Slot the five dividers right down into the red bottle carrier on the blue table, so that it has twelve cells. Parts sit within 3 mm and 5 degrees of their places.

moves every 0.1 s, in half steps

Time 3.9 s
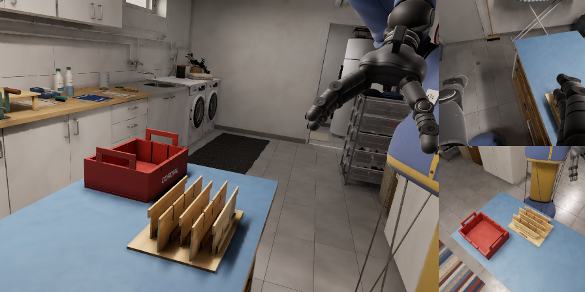C517 R567526378460573444417498556152t500408677i515590678m485590678e564407510

R502498499t500501500i500499500m500499500
R500500500501504498500t500509500i500491500m500491500
R495504505499508498500t500512500i500488500m500488500
R484508512497518495500t500511499i500489499m500489499
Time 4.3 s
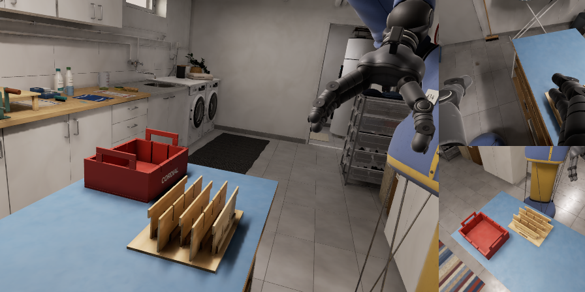C517 R565527379459573446420500560139t500418677i515580679m485580679e563407510

R474512520496528491500t500508499i500490499m500490499
R466516524495534488500t500507500i500489500m500489500
R466518524495536486500t500506500i500488500m500488500
R466518526495536486500t500506500i500488500m500488500e498502493
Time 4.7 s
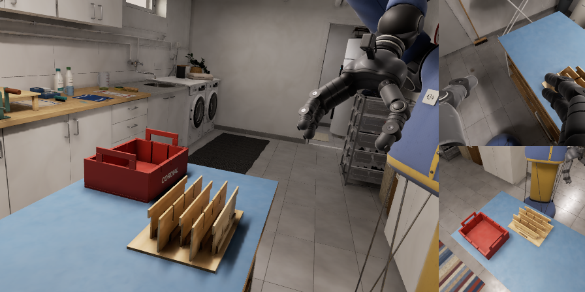C517 R558530385454575453437509577116t500427677i515566678m485566678e563408509

R465516528495536486500t500507500i500488500m500488500e500502494
R465516528497536489500t500508500i500488500m500488500
R464516525497538487500t500508500i500488500m500488500
R464516525495538486500t500509500i500488500m500488500
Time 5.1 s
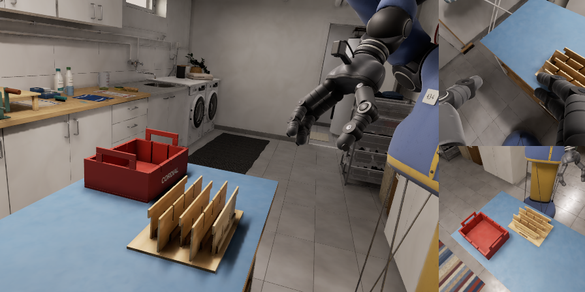C517 R551534391451578462457516589096t500435677i515553678m485553678e562408508

R463516527495536488500t500509500i500488500m500488500
R463518527495536488500t500510500i500488500m500488500
R464516525495538486500t500510500i500488500m500488500
R464516525497536487500t500510500i500488500m500488500e490514499
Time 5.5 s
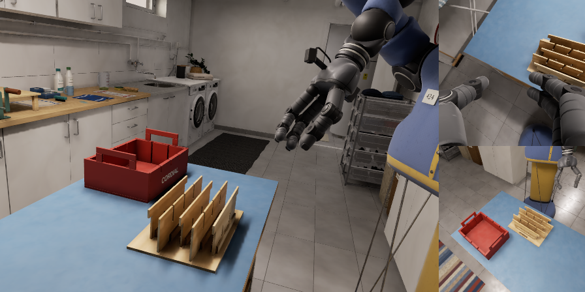C517 R542538398450582473488524596066t500448677i515537678m485537678e560412509

R463516527497536487500t500512500i500488500m500488500e491514502
R463516527495536488500t500512500i500488500m500488500
R464516525495538488500t500512500i500495500m500495500
R463516527495538486500t500512500i500495500m500495500
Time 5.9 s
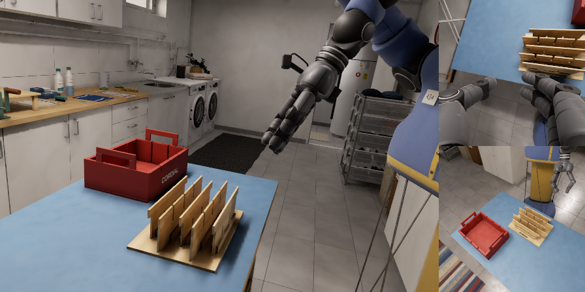C517 R534542404452586483516527595041t500463677i515526678m485526678e557415510

R463518527495536486500t500512500
R462518527495536486500t500502499
R462516527497536489500t500509497i500492498m500492498
R463516527497536489500t500502500i500499500m500499500e483524510
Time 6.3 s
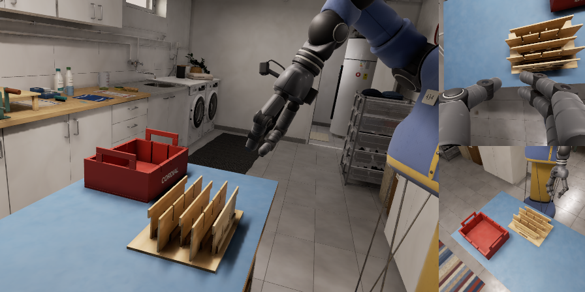C517 R525546411458590492542528586026t500473675i515521677m485521677e553420513

R464516525495536486500t500510498i500494498m500494498e482524512
R462516527495536486500t500500502i500503501m500503501
R463518527495536486500t500503500i500499500m500499500
R463518527495536488500t500498501i500504501m500504501
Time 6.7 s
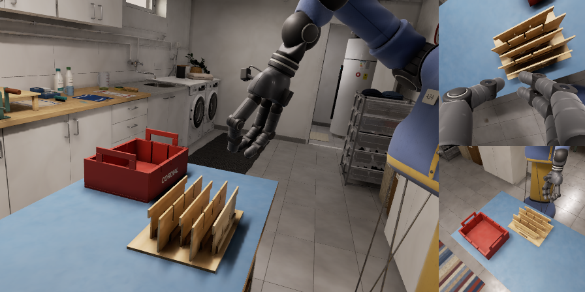C517 R518550416465594498563525573023t500476676i515521678m485521678e550425516

R462516527495538488500
R462516527495536486500
R462516527495536486500
R461516529495536488500
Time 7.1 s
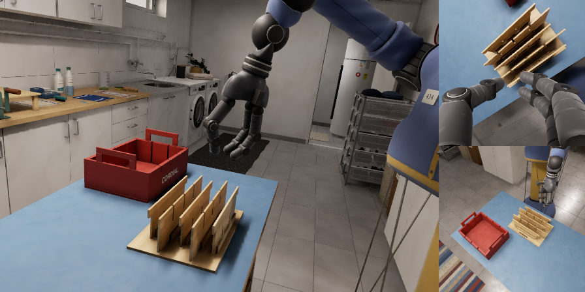C517 R510554423475597502583521553025t500475676i515523678m485523678e546432520

R461516529497538489500
R463516529495536486500e484532514
R463516527495536486500
R461516529495536488500
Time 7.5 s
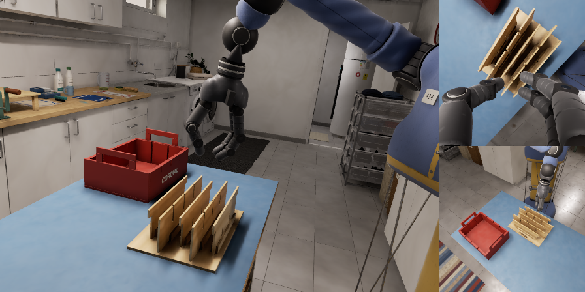C517 R502557429485599504595513528025t500475676i515523678m485523678e543438524

R461518529495536488500
R463520529495536488500
R463522529495536486500e492520506
R463530529495536486500e494516500
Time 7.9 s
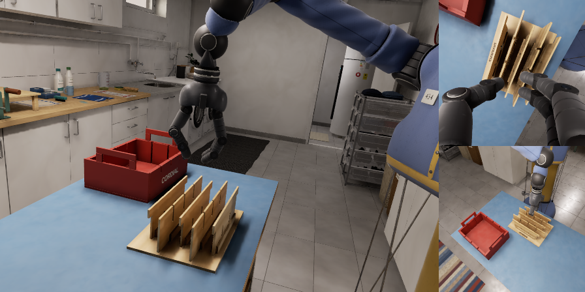C517 R492563437497600502600503498026t500475676i515523678m485523678e540445528

R462538527495536488500e488534507
R466560524496532491500
R473578522496526491500
R484576512497516495500
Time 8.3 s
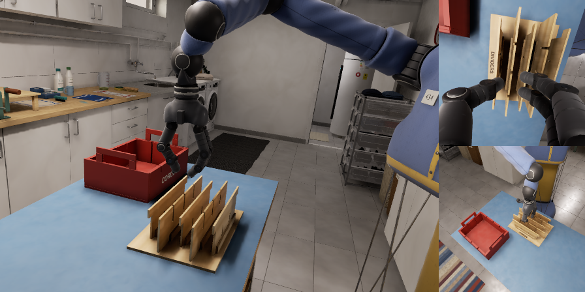C517 R486577442506600499597494477026t500475676i515523678m485523678e537454530

R495558505
R502532499499502502500
hold
hold
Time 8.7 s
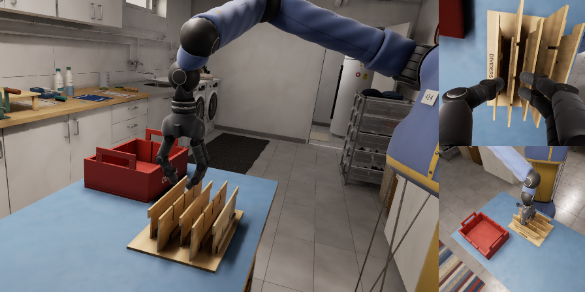C517 R485583442505600498597494475026t500475676i515523678m485523678e535460531

hold
hold
hold
hold
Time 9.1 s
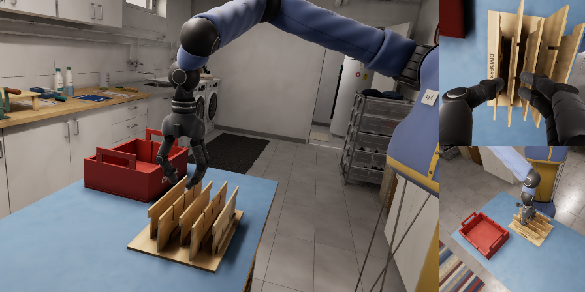C517 R485583442505600498597494475026t500475676i515523678m485523678e535460531

R505496497
hold
hold
hold
R507512496t500504500i500496500m500496500
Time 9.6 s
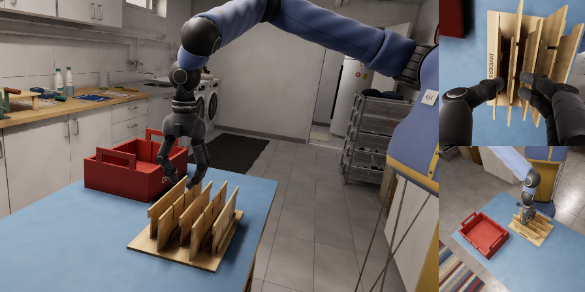C517 R486583442505600498597495475026t500475676i515523678m485523678e535460531

R510528494
R510536494t500504500i500495500m500495500e493522488
R507532496t500504500i500495500m500495500
R507524498t500504500i500495500m500495500
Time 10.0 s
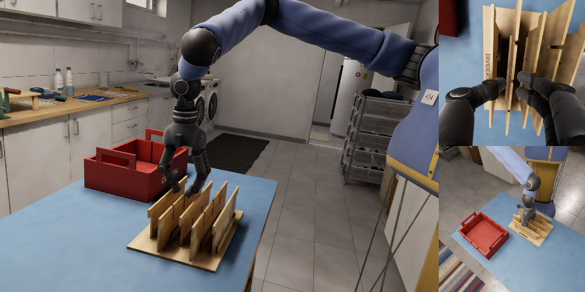C517 R487589441505600498597494475017t500479676i515519678m485519678e534463530

R504518499t500504500i500495500m500495500
R502508499t500504500i500495500m500495500
R502504499t500504500i500495500m500495500
Rt500504500i500495500m500495500
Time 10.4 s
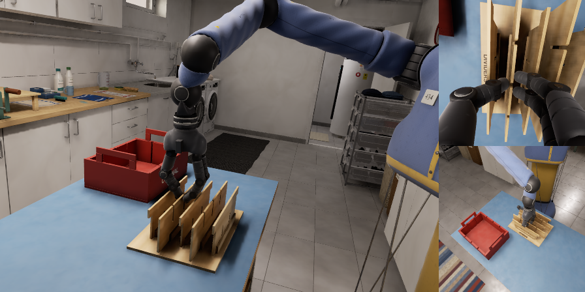C517 R487593441505600498597494475005t500485676i515512678m485512678e533465530

Rt500504500i500495500m500495500
Rt500502499i500497499m500498499
Rt500510495i500492496m500493496
Rt500517491i500487493m500487493
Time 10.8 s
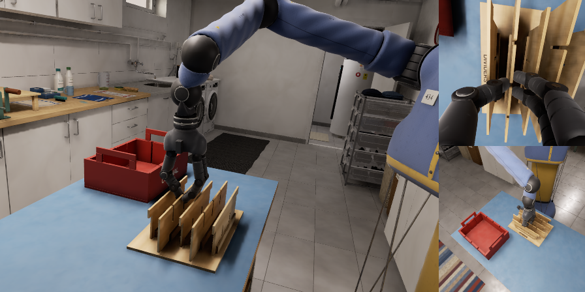C517 R487593441505600498597494475002t500486677i515510678m485510678e533465530

Rt500519490i500485492m500486493
R502494499t500519491i500485493m500486494
R502484499
R502470499
R502442499
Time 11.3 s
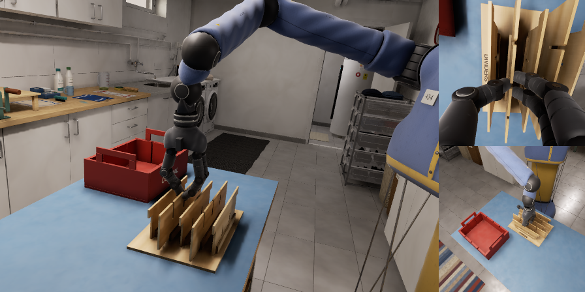C517 R487590441505600498597494475000t500488675i515509677m485509677e534464531

R502416499
R501392496
R501384498e520436495
R493386509e522434496
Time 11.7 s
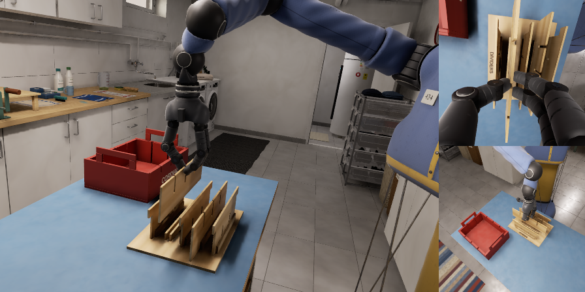C517 R487573441505600498597495475000t500488675i515509677m485509677e537452532

R481394524502498499500
R461422552502496499500
R444454576500496500500
R436482590500496500500
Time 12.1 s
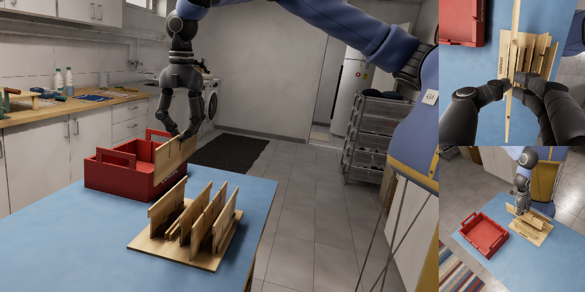C517 R481555449505600499597495477000t500488675i515509677m485509677e542443537

R433494594500496500500
R433498592502496501500e502504517
R434498590502494501500e501504513
R436496590e497508510
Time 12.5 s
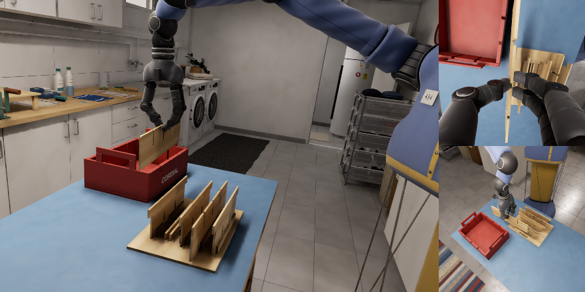C517 R465554471506600498598494481000t500488675i515509677m485509677e542443543

R433496592501496502500e494514507
R433498594501496502500e493518502
R433498594502494501500e492520492
R433498592502494501500e490522485
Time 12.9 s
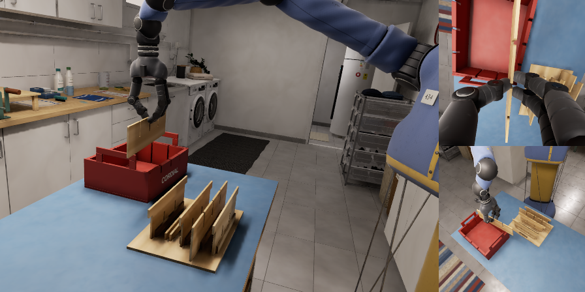C517 R451554491506600498599494484000t500488675i515509677m485509677e542445545

R434498588e487528480
R437498586501496502500e483532472
R442498584501496502500
R455496566501496502500
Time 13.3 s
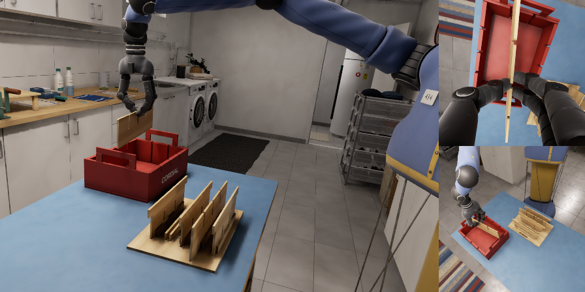C517 R437554510506600499599494487000t500488675i515509677m485509677e540449541

R472496542
R488496515502498501500
R499496504
hold
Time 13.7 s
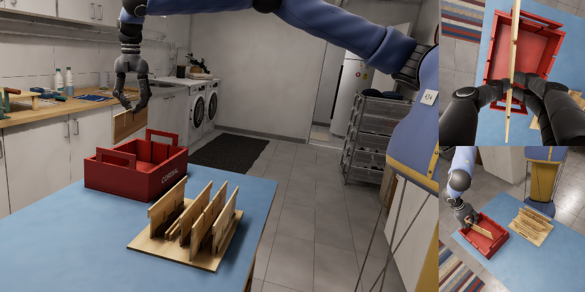C517 R433554516506600499599494489000t500488675i515509677m485509677e538452538

hold
hold
hold
R505498497
